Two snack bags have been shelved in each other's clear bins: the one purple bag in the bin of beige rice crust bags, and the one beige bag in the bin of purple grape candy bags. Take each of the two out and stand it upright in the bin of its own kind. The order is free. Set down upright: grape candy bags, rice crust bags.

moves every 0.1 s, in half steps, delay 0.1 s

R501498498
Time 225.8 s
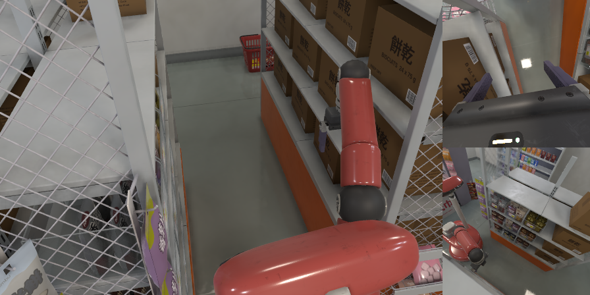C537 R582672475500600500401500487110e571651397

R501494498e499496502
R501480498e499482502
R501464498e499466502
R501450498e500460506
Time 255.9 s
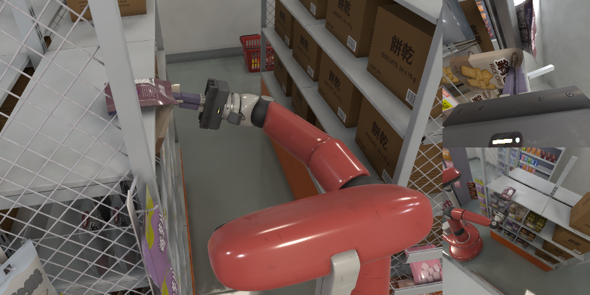C537 R465605444405471489529404504002e560623372

R485518496505500466500
R485522496504500464500
R485524496504502464500
R487524496505500466500
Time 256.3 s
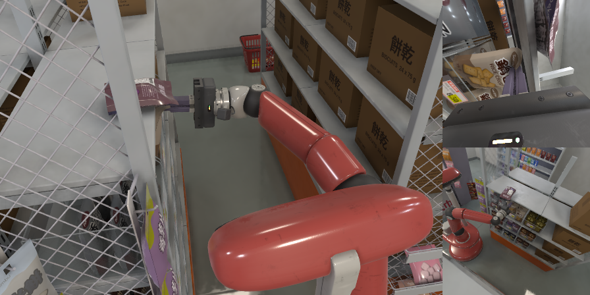C537 R460609443401494488506400501002e559623373

R490520497504500472500
R494514498503500480500
R497504497503500490500
R501500498501500496500
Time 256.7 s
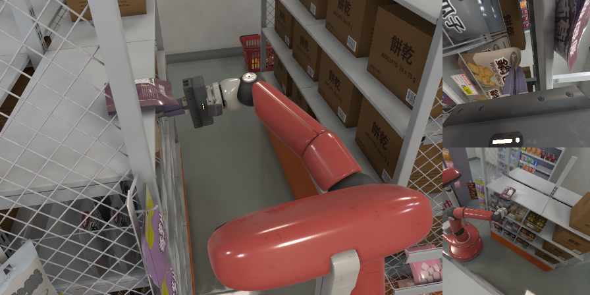C537 R457614443402515489485401498002e558624375

hold
hold
hold
hold
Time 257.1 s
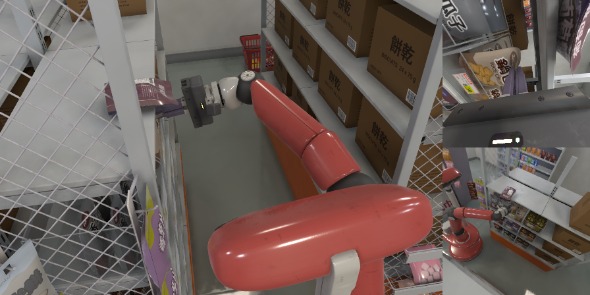C537 R457614443402517489483402498002e557624376

hold
hold
hold
hold
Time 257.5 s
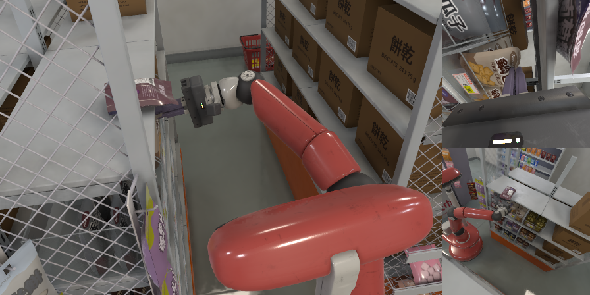C537 R457614443402517489483402498002e557624376

R499504496500500494500
R496512493502500486500
R493520490502498478500
R493524490504498472500
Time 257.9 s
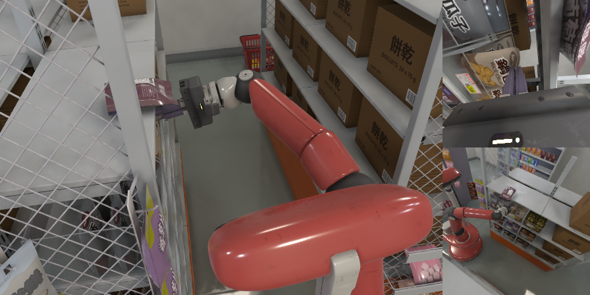C537 R456616442404524489476403497002e556624376

R491532493505500468500
R493538494505500468500
R493544496504500470500
R493546496503500474500
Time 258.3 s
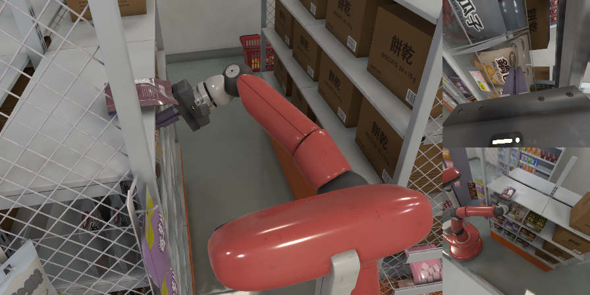C537 R454623441411543489457410494002e553626379

R495540496502500480500
R499530498501500488500
R501514496
R503504497501500498500
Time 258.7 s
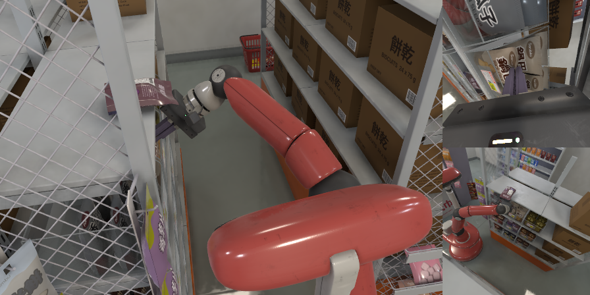C537 R453632440418557490444418493002e551626380

hold
hold
R496490499500498500523
R492482500500498500540
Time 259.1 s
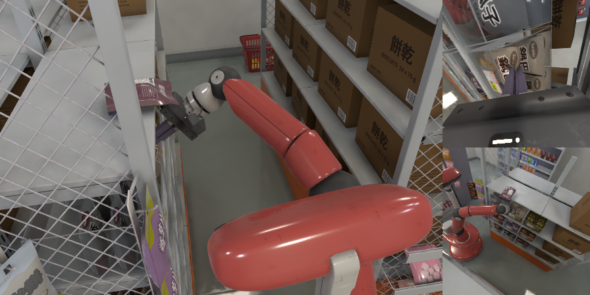C537 R453633440419557490443418493002e550627381

R492476500502500501540
R499474498502500501529
R509470496499500502500
R520466502499500502507
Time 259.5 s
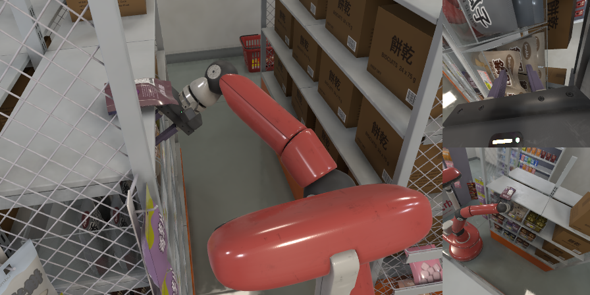C537 R451629440419558489443418492048e549628383

R546456505500500508500
R569452505498500514505
R579452499498500522500
R576458496496500528500
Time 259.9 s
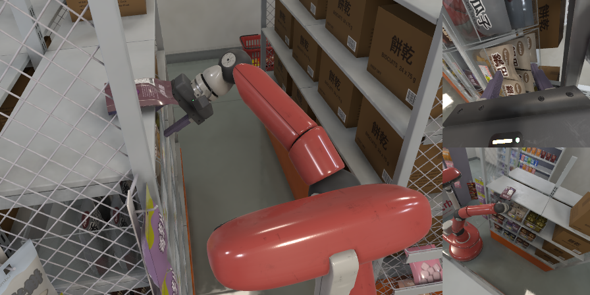C537 R462619441415551489449414493060e555626379

R571462491495500532500
R567466490495500532500
R566466487497500532500
R560460486497500534500
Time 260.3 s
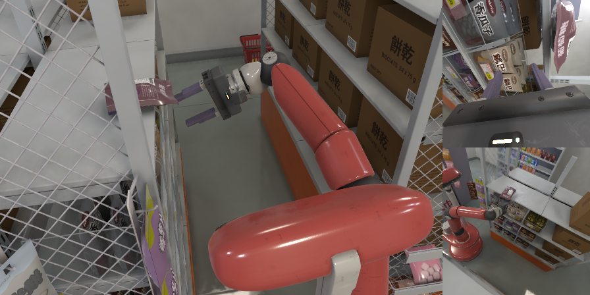C537 R477611440405530488470405496060e561622368

R544442477495500534500
R527428470495498532500
R513434468497498526500
R507450475497500518500
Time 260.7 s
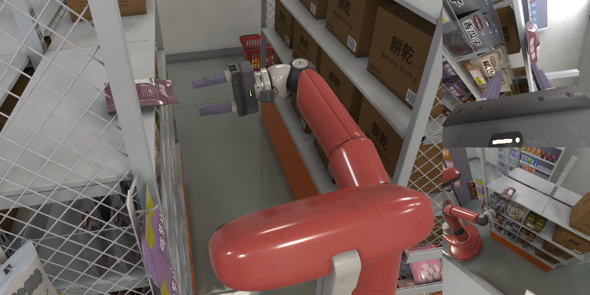C537 R484601436401509487492400499060e562621362

R504470487499500510500
hold
hold
hold
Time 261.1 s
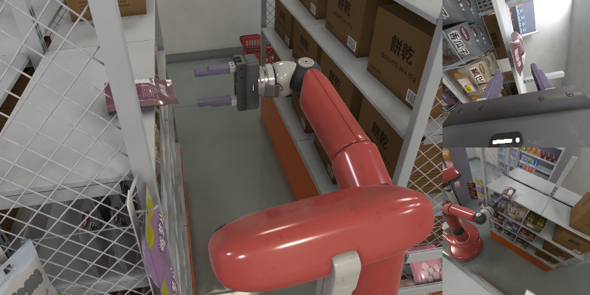C537 R485594433401500487500400500060e562621360

hold
hold
hold
R476496495500490500500
R450492494500480500490
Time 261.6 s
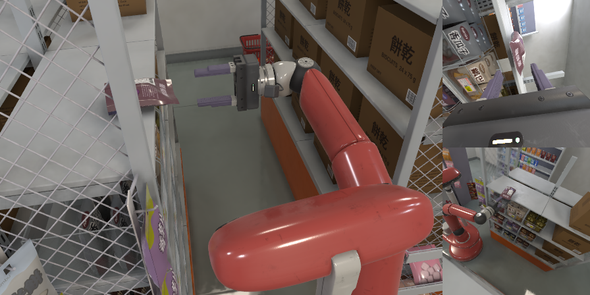C537 R485594433401500486500400500060e562621360

R434494492500478500500
R436494484500482500479
R447494481500490500500
R461494485500496500477
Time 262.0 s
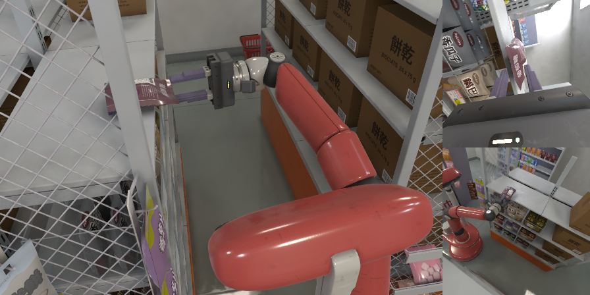C537 R469593430404500472500400500031e560623372

R478494490
R491494495
hold
hold
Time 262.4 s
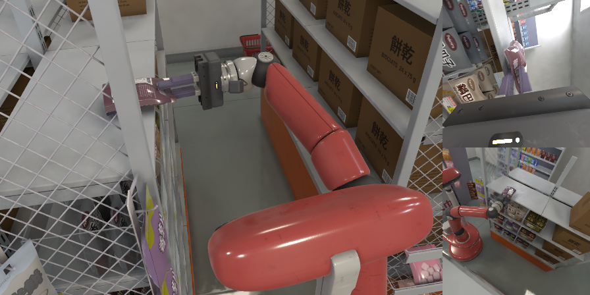C537 R466592429404500471500400500013e559623373

hold
R502498499499502502497
R502498499499502502497
R503498497500500500497
hold
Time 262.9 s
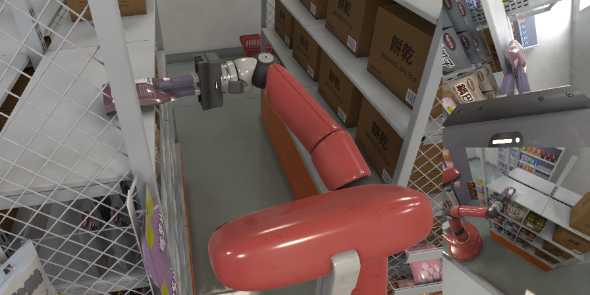C537 R466592429404500472500400500010e559623373

R502498499500500500497
hold
R502490499499500502500
R502468499497500510500
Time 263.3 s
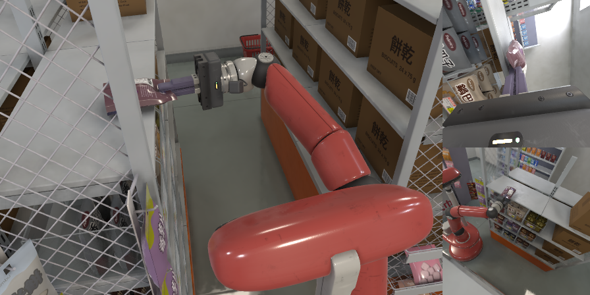C537 R466592429404500472500400500002e559623373

R502442499495502517500
R506418500495508526505
R516406502493512531500
R540410507493516531500
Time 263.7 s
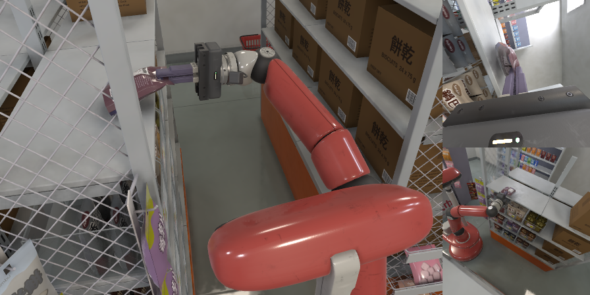C537 R466579429404486475514401503002e559623373

R563430514495518526500
R584462513499514512500
R590500511501510498500
R584542511502506486500
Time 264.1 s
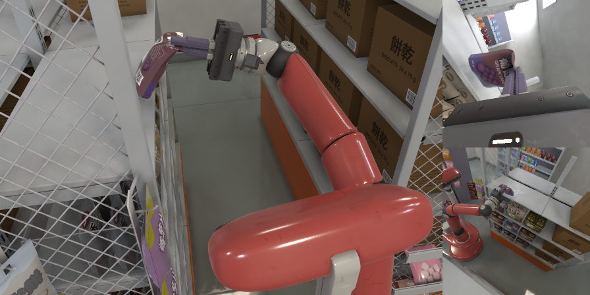C537 R478567432405472486527404504002e561622367

R562574509503502482500
R534594512502498486500
R511600511500498492500
R499600512
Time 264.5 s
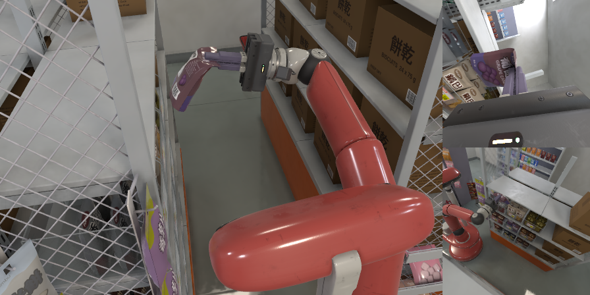C537 R491581435402481488518402502002e563621361

R497600512501500496500
R497602512502500494500
R497600512
R496600513
